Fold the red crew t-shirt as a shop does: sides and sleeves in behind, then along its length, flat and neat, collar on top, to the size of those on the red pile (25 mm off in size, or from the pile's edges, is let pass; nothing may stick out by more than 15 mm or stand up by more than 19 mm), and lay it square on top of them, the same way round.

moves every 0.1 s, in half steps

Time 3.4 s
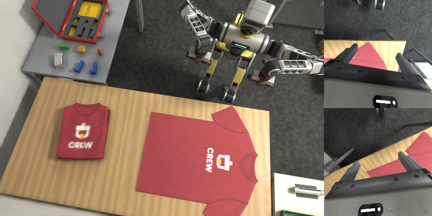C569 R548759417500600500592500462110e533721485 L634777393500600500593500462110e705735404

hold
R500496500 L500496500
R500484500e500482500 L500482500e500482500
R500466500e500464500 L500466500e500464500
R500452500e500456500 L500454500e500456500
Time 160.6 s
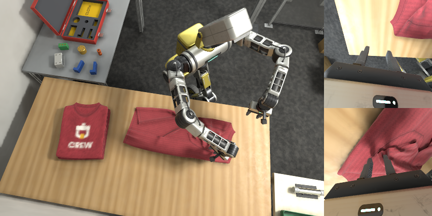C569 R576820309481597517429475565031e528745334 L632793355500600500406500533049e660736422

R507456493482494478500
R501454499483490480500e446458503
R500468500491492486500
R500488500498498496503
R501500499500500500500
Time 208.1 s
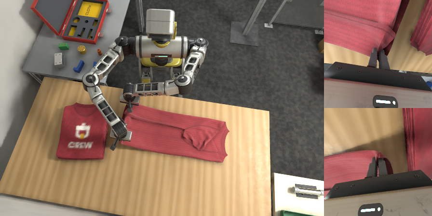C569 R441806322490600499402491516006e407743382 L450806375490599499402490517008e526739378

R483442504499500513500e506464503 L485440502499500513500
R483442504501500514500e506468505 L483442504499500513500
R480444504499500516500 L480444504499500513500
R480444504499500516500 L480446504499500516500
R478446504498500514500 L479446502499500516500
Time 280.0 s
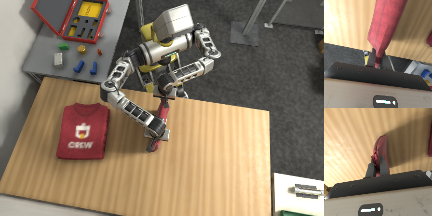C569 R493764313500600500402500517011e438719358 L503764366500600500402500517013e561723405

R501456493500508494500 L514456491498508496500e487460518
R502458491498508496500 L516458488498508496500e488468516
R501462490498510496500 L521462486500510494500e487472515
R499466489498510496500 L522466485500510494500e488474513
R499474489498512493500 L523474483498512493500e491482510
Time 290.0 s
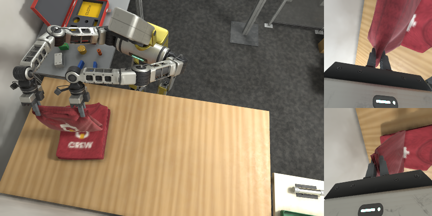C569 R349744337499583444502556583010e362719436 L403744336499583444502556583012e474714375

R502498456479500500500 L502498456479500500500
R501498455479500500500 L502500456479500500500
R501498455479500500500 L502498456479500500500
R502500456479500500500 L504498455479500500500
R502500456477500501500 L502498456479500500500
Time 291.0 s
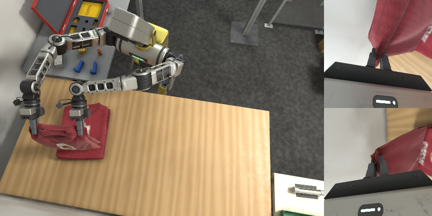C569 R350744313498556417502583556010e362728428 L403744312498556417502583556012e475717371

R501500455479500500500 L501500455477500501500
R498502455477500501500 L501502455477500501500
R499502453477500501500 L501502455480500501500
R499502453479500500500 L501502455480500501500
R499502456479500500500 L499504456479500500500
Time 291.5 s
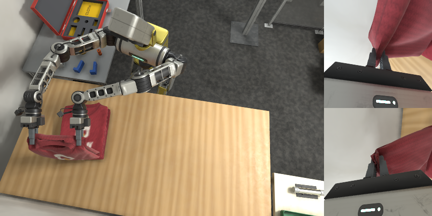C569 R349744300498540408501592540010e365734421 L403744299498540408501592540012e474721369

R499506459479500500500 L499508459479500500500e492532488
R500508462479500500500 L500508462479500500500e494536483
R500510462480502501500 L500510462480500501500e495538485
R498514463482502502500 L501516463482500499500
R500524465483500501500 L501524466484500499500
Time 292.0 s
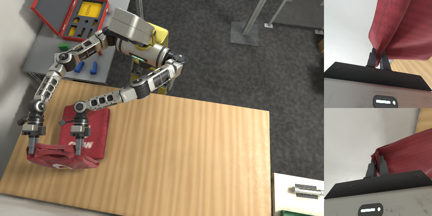C569 R349747290498523403500597523010e370744412 L403748289498523403501597523012e472730366

R499532472484500499500 L500530473486500501500
R499538480487500499500 L499536480489500501500
R498544493494500500500 L500544492
R500548503501500501500 L500548503501500501500
R501534511506500500500 L501536511506500500500
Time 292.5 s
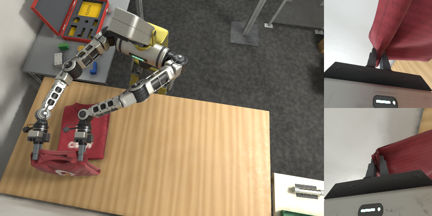C569 R349758286498516401500599516010e374754408 L403758285498516401500599516012e470738365

R499518518508500500500 L502520518508500500500
R501506531510500501500 L501508531510500501500
R501502544511500499500 L501504544511498499500
R501502552511500499500 L498502552511500499500
R500504554511500499500 L501502552513500501500
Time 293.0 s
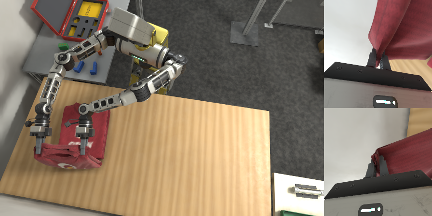C569 R349761295497525403500597525010e363747419 L403762294498525403501597525012e473733364

R501508550511500499500 L502504548513498501500
R501510547513500498500 L499508545511500499500
R501510541511500499500 L499512540510500498500
R500510535510498501500 L502510534508500500500
R501510525508498500500 L500508527507500501500
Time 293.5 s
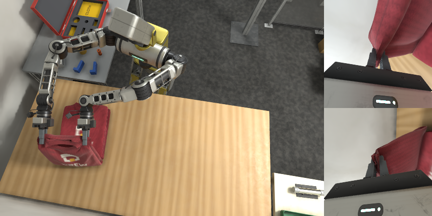C569 R349764307498535406501594535010e358738430 L403764306498535406501594535012e474729365

R499506518506500500500e496484513 L501506517506498500500
Re500486506 L500504508
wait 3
R500500500
hold
L501500501501500501500
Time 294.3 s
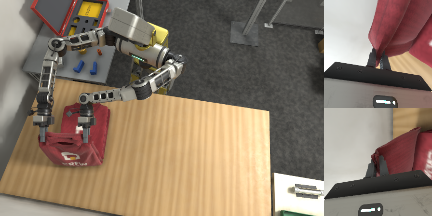C569 R349765309498537407501593537010e357736431 L403765308498537407501593537012e474728365

hold
hold
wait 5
R500502506501500499500 L500502506
R501506511503500500500 L502506513501500499500
R501510520504500501500 L501510520503500500500
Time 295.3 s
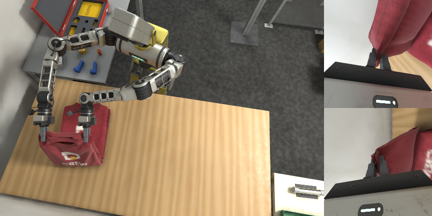C569 R349765310498538408501593538010e357735432 L403765309498538407501593538012e475728365

R503514524506500500500 L503514524504500501500
R503516530506500500500 L503518530506500500500
R503520532506500500500 L503520532507500498500
R502522534506500500500 L502522534507500501500
R502524534506500500500 L503524532507500501500
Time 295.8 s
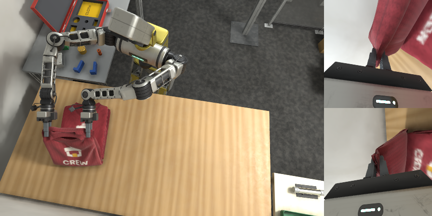C569 R350770318498542409501591542010e356731438 L404770317498542409501591542011e475728365

R503524532506500500500e488504525 L504524531506498500500
R504526531508500500500e487512523 L501524531506498500500
R500526530e487514523 L500526530506500500500
R501526528506500500500e487518523 L500528530507500498500
R501530528506500500500e487522523 L500528530508500500500
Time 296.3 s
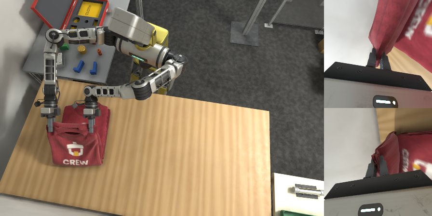C569 R351777326498547412501588547010e353734445 L405777325499547412501588547011e474729365

R501530528506500500500e487524523 L500528530507500501500
R501528528506500500500e487526523 L501530528506500500500
R500530527507500501500 L500530527506500500500
R500532527507500498500 L500530527506500500500
R500530527507500498500 L500530527507500501500
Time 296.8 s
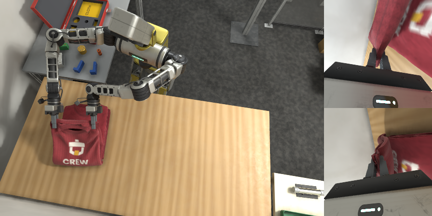C569 R351785334498552414501586552010e350739451 L405785333498552414501586552011e472732365

R500530527506500500500 L500530527507500501500
R501530528507498501500 L500530527506500500500
R501532528 L500530527506500500500
R501530528506500500500 L501530528506500500500
R500530527506500500500 L501530528506500500500
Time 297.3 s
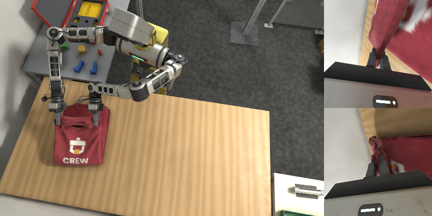C569 R351793341498556417501583556010e348742456 L405793340498556417501583556011e470736366

R500530527506500500500e495516520 L500528527506500500500
R500530527506500500500e495520520 L499530528506500500500
R500530527507500501500e497512519 L499530528507500501500
R500526524506500500500 L501526525506500500500
R501524523506500500500 L501522520506500500500
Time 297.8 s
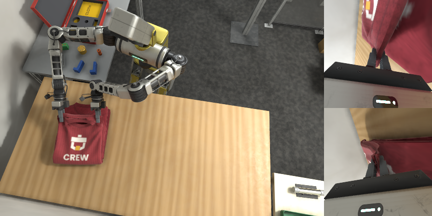C569 R351801348498560420501580560010e348745460 L405801347498560420501580560011e468740367

R501518517 L501518517
R501510511503500500500 L501512511503500500500
R500506506 L500506506
hold
R500500500
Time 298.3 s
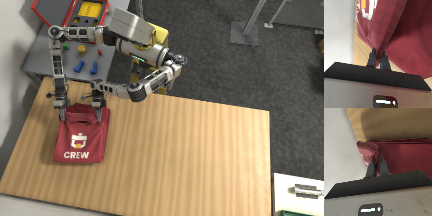C569 R351804351498562421501579562010e347746462 L405804350498561421501579561011e467741367

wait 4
R503500500
hold
R501500501
hold
hold
R499502501 L500502503
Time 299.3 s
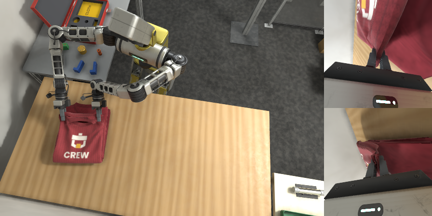C569 R352804351499562421501579562010e347746462 L405804350498561421501579561011e467741367

R499502504
R497506506 L502504507
R498506509 L502506510
R496508510 L502510510
R495510512 L502510510
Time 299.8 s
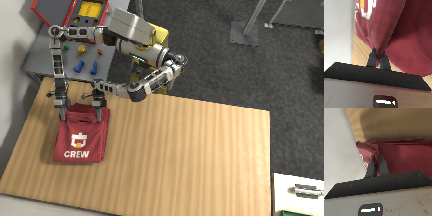C569 R351805352499562421501579562010e347747464 L405805351498561421501579561011e467742368

R495510512 L502510513
R498510511 L502508513
R501510511 L502508513
R501508511 L502510510
R498508511 L502510510
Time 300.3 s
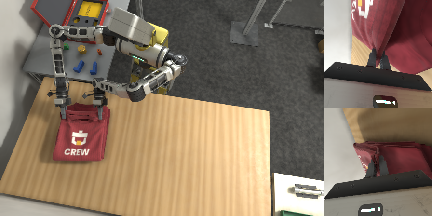C569 R351808355499562421501579562010e347749466 L406808354498561421501579561011e465743369

R499508510 L500508508
R500506508 L499506507
L500504506
R500502503
hold
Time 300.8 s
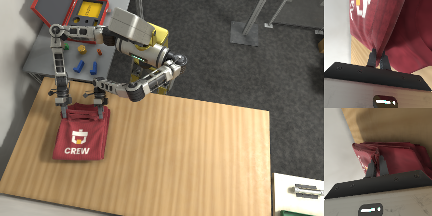C569 R351809357499562421501579562010e347749468 L406809356498561421501579561012e465744370

hold
hold
R500500500500500500510 L500500500501500501510
R499498499500500500508 L500498497500500500507
R498494496500500500504 L501494496500500500503
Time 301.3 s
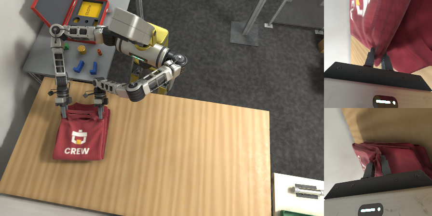C569 R350809357499561421501579561019e347749468 L406809356498561421501579561019e465744369

R500492494 L500492494
R501494496500500500504 L498494496500500500503
R501496499 L500496500
R500498503500500500506 L500498506500500500506
R499496510503500500500 L500496508503500500500
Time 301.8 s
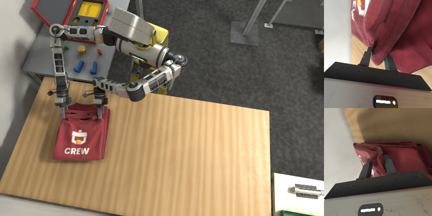C569 R351807357499562421501579562035e347749467 L406808356498562421501579562035e465743369

R499496516508500500506 L499494516508500500506
R501496525511500499500 L500496527511500499500
R502498537513500501500 L500498535511500499500
R501500544513500501500 L499498543513500501500
R501500541514500499500 L501500541516500501500
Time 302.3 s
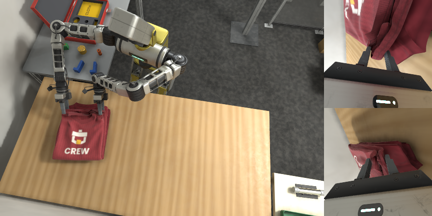C569 R351807366498570428501572570041e348748473 L406807364498570429501572570041e465743369

R500500533517500499500 L500500533516500501500
R500496524518500501500 L500496524517500499500
R499488518518500501500 L499488518520500499500
R501478514520500499500 L499480516521500500500
R499472510523500499500 L501472511521500500500
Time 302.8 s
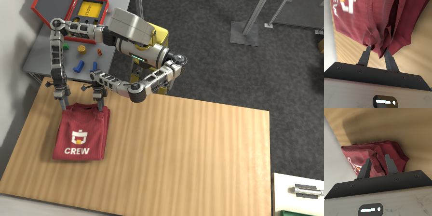C569 R351803371499581442502558581041e348746475 L406803370498581442502558581041e467742367

R499468507524500500497 L500468508523500499497
R502470504521500500500 L500470503523500499497
R501476501521500500497 L500476500521500500500
R500478497521500500500 L500478497521500500500
R500478492521500500500 L500480492520498499497
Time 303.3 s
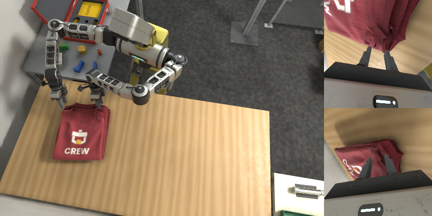C569 R351796372499591459502541591036e348741467 L406796371499592460502540592034e472740363

R499478486521500500500e508470450 L501480484520498499500
R499480480521500500496e511466443 L501480482521500500500
R500482476521500500500 L500480476521500500500
R500482473520500499500 L500482473521500500496
R500484473518500501500 L500484473518500501500
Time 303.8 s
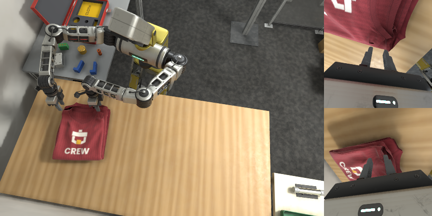C569 R351791366500597478502522597032e351733452 L406791365500598478502522598031e476740359

R500486473516500501500 L500486473516500501500
R500490479513500501500 L500490479511500499500
R499494486508500500497 L501494484508500500500
R500498492
R500500497
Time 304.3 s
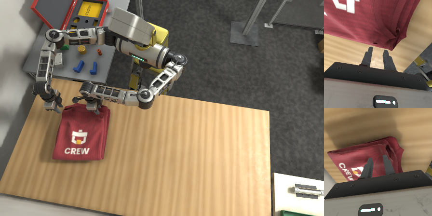C569 R351789361500599486502514599029e354731441 L406789361500599486502514599031e477741358

hold
L499500499
hold
L500500500
hold
hold
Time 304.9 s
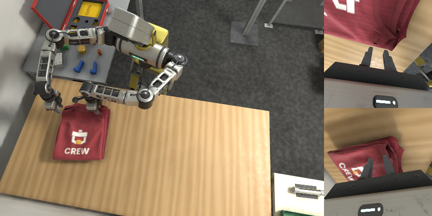C569 R351789362500599486502514599029e354731441 L406789361500599486502514599031e477741358

hold
R501502501497500500500 L500502503496502502500
R502504504492500500500 L499504504492502500500
R503504508486500501500 L499506507486504501500
R503506511482500499503 L499508510482504502500
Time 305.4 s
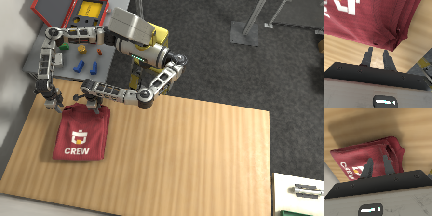C569 R351790363499598478502522598029e353732445 L406790362498598479504521598031e477740358

R503510511479500500500 L501510511479506502500
R505510513476500500500 L499510513476506503500
R505510515473500500500 L499510516475508504500
R505510515473500500500 L499508516475508504503
R505512515474500498500 L499510513473506503500
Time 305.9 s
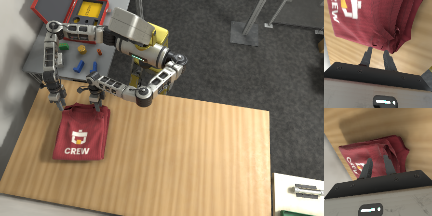C569 R353792366499590456502544590032e349737461 L406793365493590457509543590034e476738360

R506512514476500500500 L498510514473506503500
R505510515475500501500 L499508516475508504500
R505508515473500500500 L499508516475508504500
R505508515473500500500 L499510516473506503500
R505508515473500500503 L499508516473506503500
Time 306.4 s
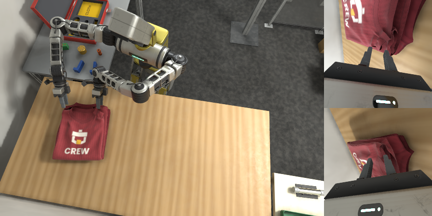C569 R354795370498577436501564577032e348745476 L406795370486576437512564576034e472736364

R505508515474500498500 L499508516475506504500
R505508515474500498500 L498508517475508504503
R506510517475500501500 L498508517473508503500
R506508517475500501500 L499508516475506504500
R505506515476500500500 L498506514478506504500
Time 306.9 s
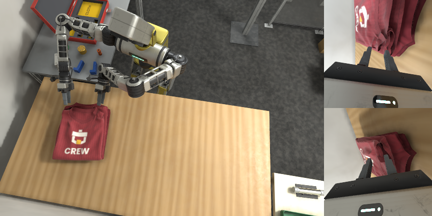C569 R356797375498559419501581559035e351752489 L405797374479559422513581557037e466735371

R503506511479500500500 L499506513480506501500e480508522
R502504510484500499500 L499504510486504501500e488524508
R502504507490500499500 L499504507490502502500e493532499
R503502503 L500502503
L501500501497500500500
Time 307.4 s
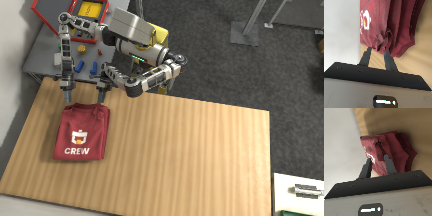C569 R356798377498550413501587550035e353755494 L405798376476550417514587548037e463740373

hold
hold
R497500497 L500500497
R495500493 L501500493
R497500489 L501502487
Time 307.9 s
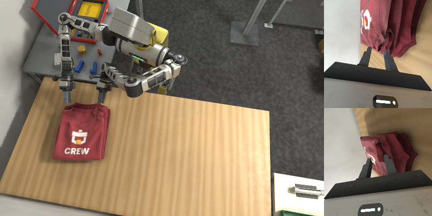C569 R356798376498550414501586550035e353755494 L405798375476550417514587548037e463740373

R497500486 L501502484
R494502483 L501502482e509504487
R491502483 L502502480
R494504483 L501504482
R495504485 L499504483
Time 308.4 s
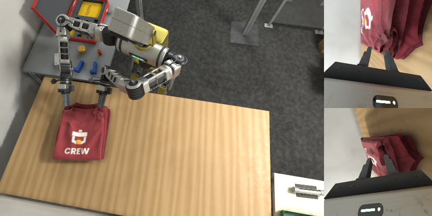C569 R354799371498550414501586550035e351753489 L405799370476550417514587548037e465740370

R495506485 L498506482
R497510486 L498510482
R498512487 L498514485
R498514490 L497516489
R497514492 L498518493
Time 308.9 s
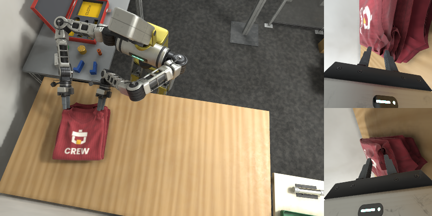C569 R353802368498550414501586550035e349752484 L405802366476550417514587548037e466741369

R500516492 L500520494
R501514490 L498516493
R499510489 L497510489
R499506486 L497508486
R499506486 L499506483
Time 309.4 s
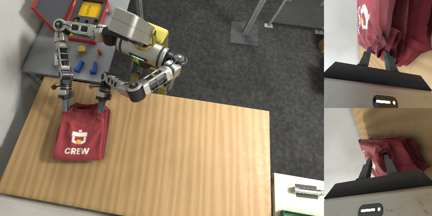C569 R353805365498550414501586550035e349753480 L404806363476550417514587548037e466743369

R501504484 L498504482
R501504484 L496502483
R499504489 L497502486
R500500492 L499502489
hold
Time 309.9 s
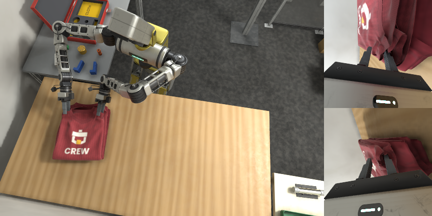C569 R353805362498550414501586550035e348753477 L404806359476550417514587548037e467744367

L500500497
R499500499
hold
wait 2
R500500500500500500494 L500500500500500500493
R500500497500500500486 L499500499500500500485
